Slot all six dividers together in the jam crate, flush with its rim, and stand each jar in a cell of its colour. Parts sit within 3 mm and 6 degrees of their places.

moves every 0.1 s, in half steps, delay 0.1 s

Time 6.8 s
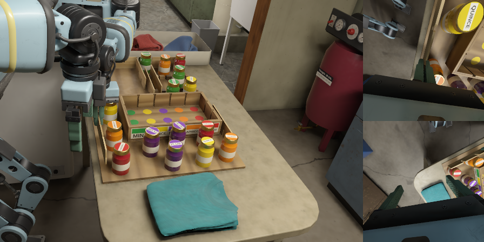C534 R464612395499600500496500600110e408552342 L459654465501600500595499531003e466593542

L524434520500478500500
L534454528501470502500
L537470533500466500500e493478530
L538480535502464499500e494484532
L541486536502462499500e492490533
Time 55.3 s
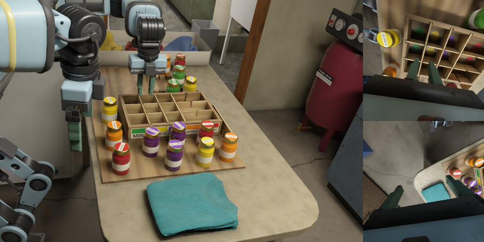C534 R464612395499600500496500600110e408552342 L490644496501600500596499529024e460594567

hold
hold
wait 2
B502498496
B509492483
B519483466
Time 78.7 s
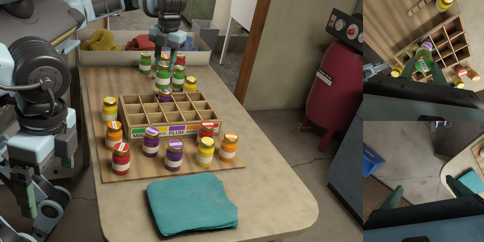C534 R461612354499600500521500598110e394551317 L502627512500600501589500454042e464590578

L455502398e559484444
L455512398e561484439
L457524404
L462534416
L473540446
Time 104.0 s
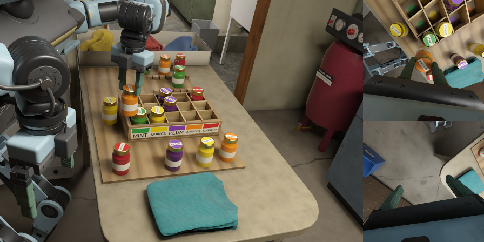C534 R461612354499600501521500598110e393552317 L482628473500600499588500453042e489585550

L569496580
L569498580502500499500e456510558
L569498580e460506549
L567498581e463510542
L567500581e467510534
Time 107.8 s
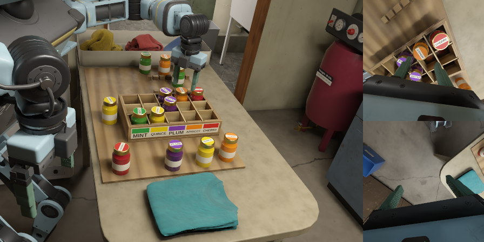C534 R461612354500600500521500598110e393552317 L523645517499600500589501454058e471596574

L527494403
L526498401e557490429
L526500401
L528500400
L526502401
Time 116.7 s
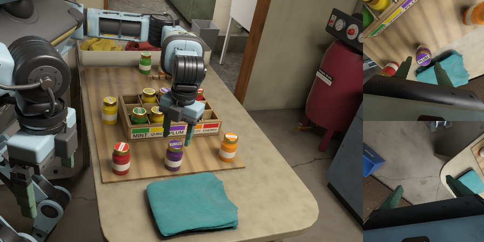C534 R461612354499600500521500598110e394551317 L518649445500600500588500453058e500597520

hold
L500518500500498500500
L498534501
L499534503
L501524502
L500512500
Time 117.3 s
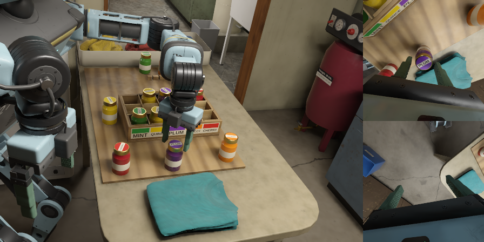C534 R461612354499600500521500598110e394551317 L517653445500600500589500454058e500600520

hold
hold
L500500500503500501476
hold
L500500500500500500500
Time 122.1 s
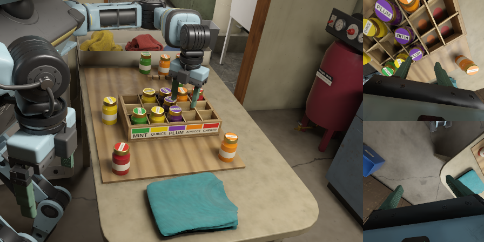C534 R461612354500600500521500598110e393552317 L524641484499600501589501454058e489596552

L591494441501500497500e536490410
L591504441e531496403
L592510443e525498397
L585524447e517506398
L576534452498500497500e511510401
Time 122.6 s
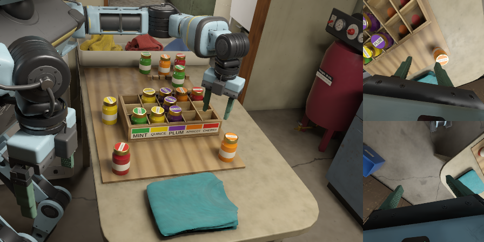C534 R461612354499600500521500598110e393552317 L546640470499600501589502454058e499593526

L551540468
L524540485
L510524496
hold
hold
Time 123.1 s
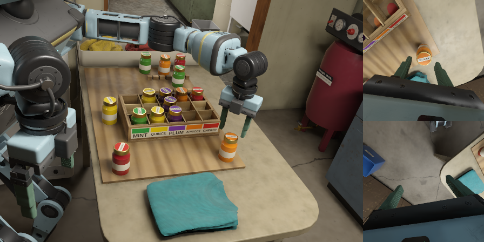C534 R461612354499600500521500598110e394552317 L560648461499600500589501454058e500596510

L500502500
hold
hold
L501520502502500499500
L501538502
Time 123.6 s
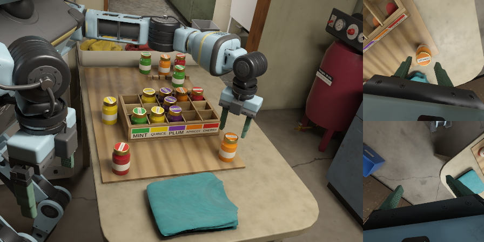C534 R461612354499600500521500598110e393552317 L560649461500600500589500454058e500597510

L500538500
L502526499
L500514500
hold
hold
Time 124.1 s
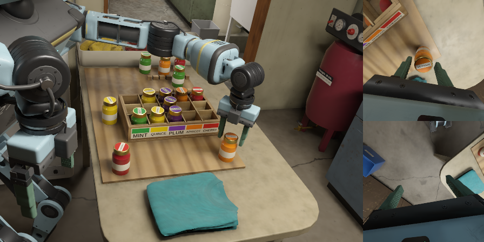C534 R461612354499600500521500598110e393552317 L560656462500600501589500453058e500601510

L500498500500500500476
L500500500
hold
hold
hold
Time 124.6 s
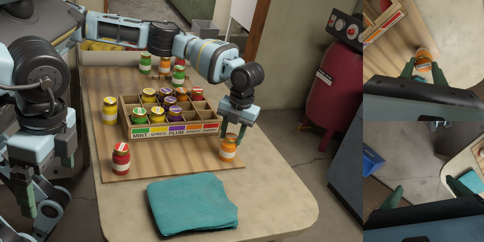C534 R461612354499600500521500598110e393552317 L560656462500600501589500454042e500601510

hold
L500482500
L500460500
L498434504
L491418512
L478420533e497458549
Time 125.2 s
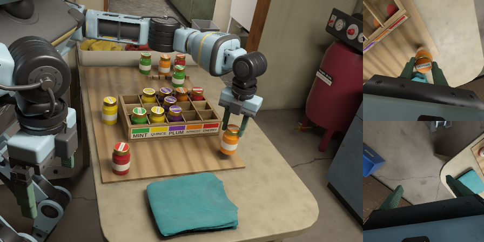C534 R461612354499600501521500598110e393552317 L559646462500600501589500454042e500597511

L462434552e494466577
L449450569e486478598
L444466577
L442480581
L440490585
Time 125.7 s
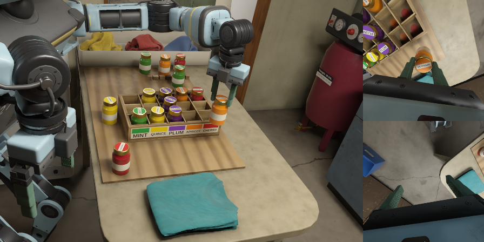C534 R461612354500600501521500598110e393552317 L548632479501600501589500454042e497590532

L440492585
L440494585
L441494579e452498582
L447496573
L459496556
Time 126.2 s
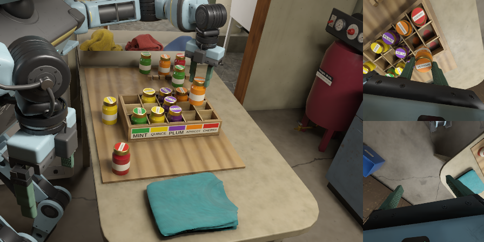C534 R461612354500600501521500598110e393552317 L531630501501600501589500454042e485591557

L472498539499502503500
L486498518
L496500505
hold
hold
L500522500500498500500
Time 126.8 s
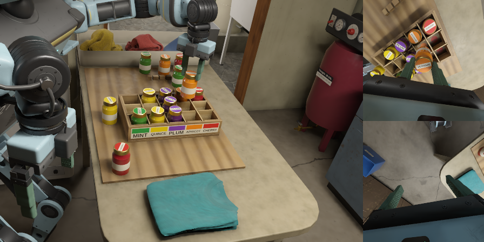C534 R461612354499600501521500598110e393552317 L526630507500600501588501453042e479591566

L500546500
L501558502500498500500
L500558500
L500562500
L500560500
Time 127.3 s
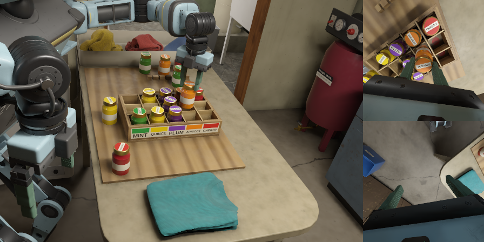C534 R461612354499600500521500598110e394551317 L526641508500600501589501454042e478596567

L500550500e496512505
L500538500e496508505
L500522500e500504500
L500510500500500500510
L500502500500500500509
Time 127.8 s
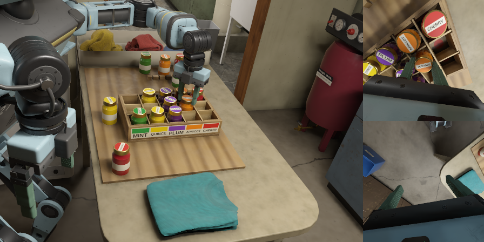C534 R461612354499600500521500598110e393552317 L526654508500600501589501454042e478600567

hold
hold
hold
hold
L500478500
L499454503500500500507
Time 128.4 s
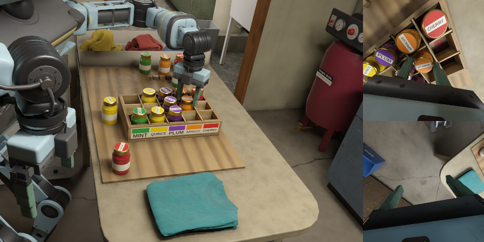C534 R461612354499600500521500598110e393552317 L526654508499600501589501454051e478600567

L498442520
L495444545
L493458575
L492470597
L491484607
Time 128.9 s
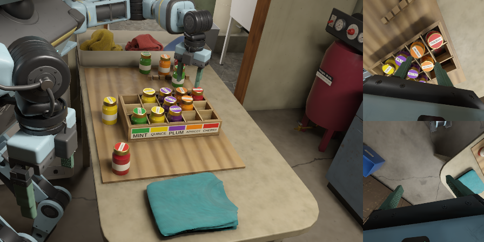C534 R461612354499600501521500598110e393552317 L525641520500600501589501454058e473596572

L490492610
L490500610
L490502610
L490504610500502500500
L490508610
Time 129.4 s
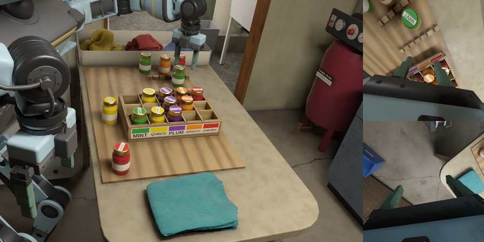C534 R461612354499600501521500598110e393552317 L522639547499600500589501454058e456596584

L492522601
L492532590
L495538560
L498536532
L499522510
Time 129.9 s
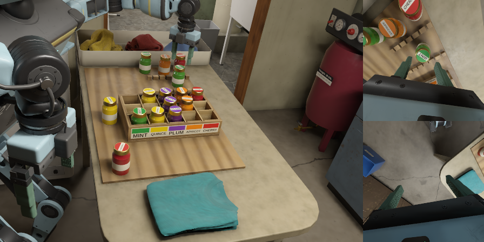C534 R461612354500600501521500598110e393552317 L520647572499600500588501453058e445597589

L499508503
hold
hold
L499518498
L499536498502500499500
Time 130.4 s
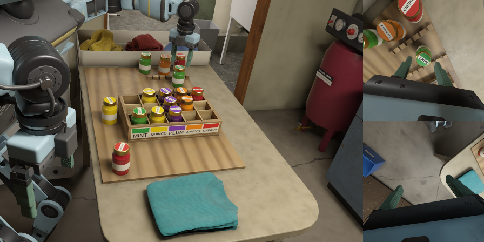C534 R461612354499600500521500598110e393552317 L520649573499600500588501453058e445597589

L500536500
L500524500
L500512500
hold
hold
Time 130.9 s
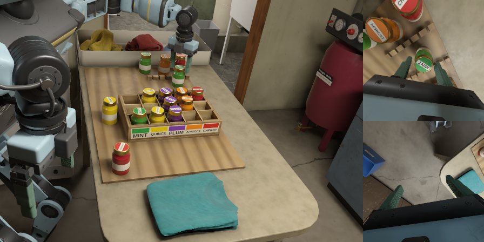C534 R461612354499600500521500598110e393552317 L520656573500600501588501453058e444598589

L500500500500500500476
hold
hold
hold
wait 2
L500480500
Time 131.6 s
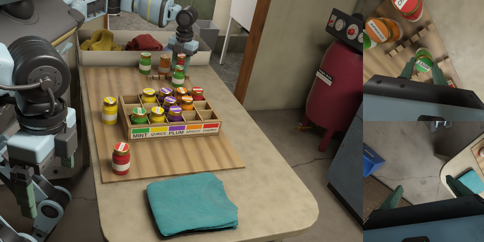C534 R461612354499600500521500598110e393552317 L520656573500600501588501453042e444598589

L501456497
L497426492
L492408484
L482412459
L469430435
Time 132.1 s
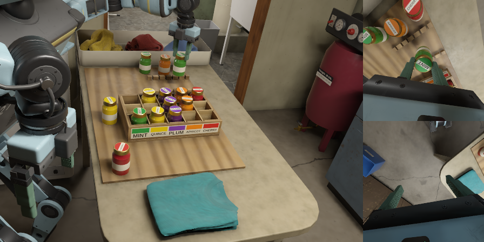C534 R461612354499600500521500598110e393552317 L518639570500600501588501453042e445597589

L460452417
L456470407
L453486402
Re500500500 L451494399498498501500e513492494
L452498400
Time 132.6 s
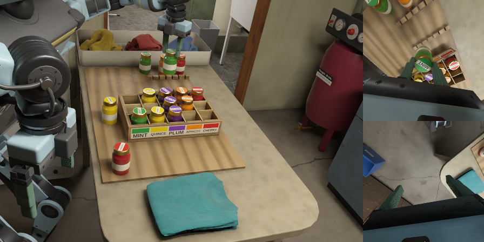C534 R461612354499600500521500598110e394552317 L507630546500600502589501454042e446596588

L453498398
L453502398
L453500398
L451500399e558488469
Re498496501 L451500399e563484461
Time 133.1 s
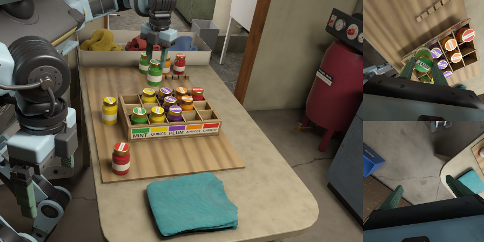C534 R461612354499600500521500598110e394552317 L495629519501600501589500454042e456594584

L452500400e568486453
L457500409e568486446
L466498427e554484455
L477498451e537490468
L488500477498500501500
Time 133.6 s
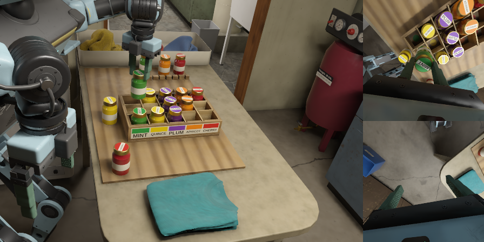C534 R461612354499600500521500598110e393551317 L484629496501600501589500454042e473589571

L497500492
hold
hold
L500522500500502500500
L500546500
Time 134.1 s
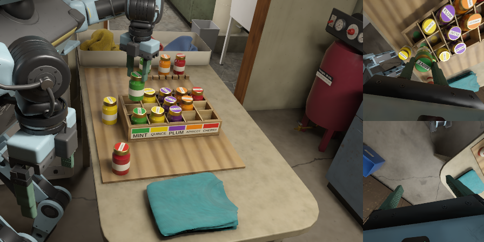C534 R461612354499600500521500598110e393551317 L484630494500600500589500454042e475589569

L500558500
L500560500
L500560500
L500558500
L500550500
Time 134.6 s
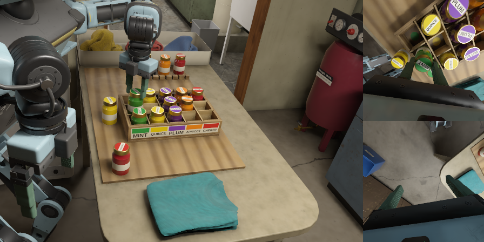C534 R461612354499600501521500598110e393551317 L483646494500600500588500453042e475596570

L500538500
L500522500
L500510500500500500510e500496500
L500502500500500500509
hold
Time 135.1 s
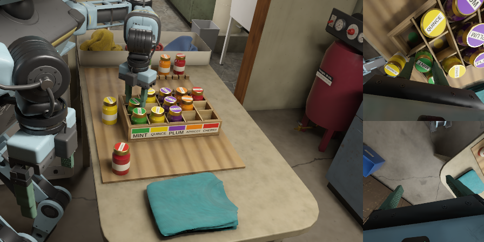C534 R461612354499600501521500598110e393552317 L483654494500600500588500453051e474600570

hold
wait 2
L500480500
L501458497500500500507
L499448484
L497448464
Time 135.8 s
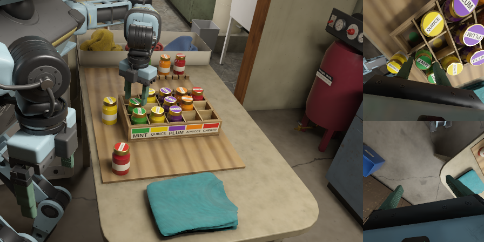C534 R461612354499600500521500598110e393552317 L484649494500600500588500453058e475598570

L497458438
L496468413
L494482403e565482403
L493490398e557482399
L493498398498500501500e547488393
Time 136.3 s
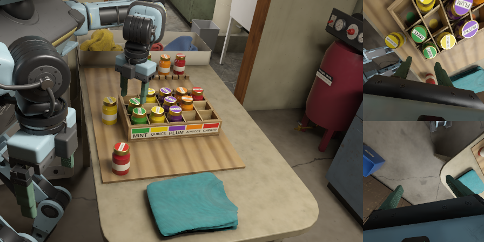C534 R461612354499600500521500598110e393551317 L483639475500600500588500453058e489592552

L493502398
L493506398
L494512400
L494522407
L495534420e507512420
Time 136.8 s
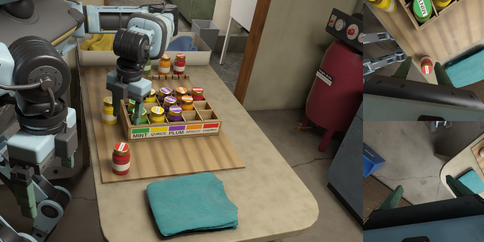C534 R461612354499600500521500598110e393551317 L481640448500600500588500453058e499591523

L496538448
L499534475
L500520493
hold
hold
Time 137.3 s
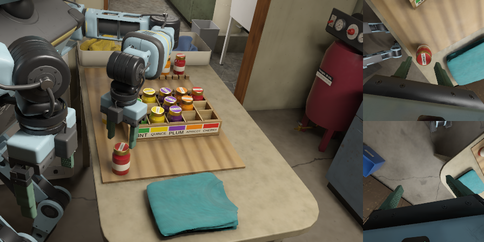C534 R461612354499600500521500598110e393551317 L480648435500600500588500453058e500595510

L500500500
L500504500
L500520500
L501534502501498497500
L501534502
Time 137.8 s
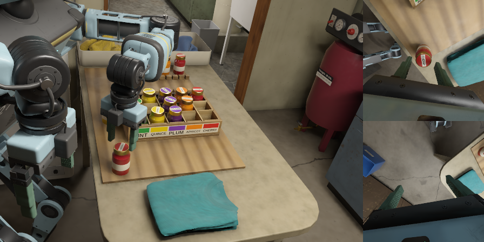C534 R461612354500600500521500598110e393551317 L481651435500600500588500453058e500596510

L498524501
L498512501
L500504500
hold
L500500500500502500476
hold
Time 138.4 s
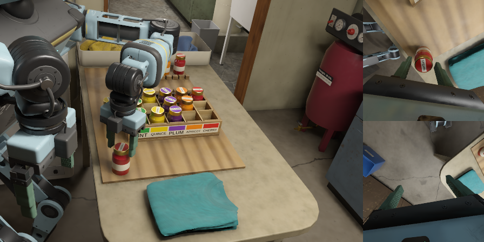C534 R461612354499600500521500598110e393551317 L480656435501600500589499454058e500599510

L500500500500500500500
hold
hold
hold
L500480500
L500456500
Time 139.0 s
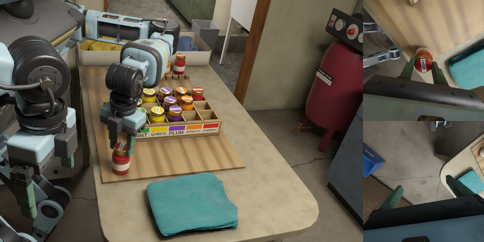C534 R461612354499600500521500598110e393551317 L480656435501600500589499453042e500599510

L505428504
L510410513e498444515
L527414532
L543428554
L558450570
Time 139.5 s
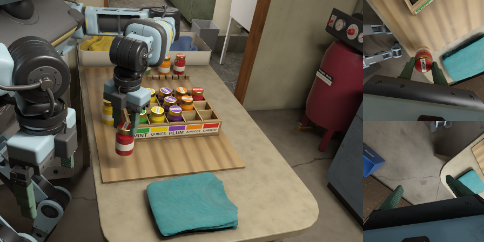C534 R461612354499600501521500598110e393551317 L483637439501600500588499453042e500589514

L564470580
L566486584
L569494584e478502582
Re502504496 L570498586
L570498586
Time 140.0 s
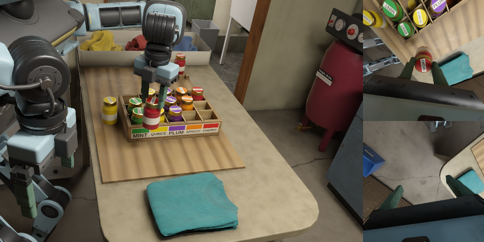C534 R461612354500600501521500598110e393551317 L500630460501600500589499454042e495588536

L567500585501500502500
L566498584
L566498584
L569498584e476498541
L568498583
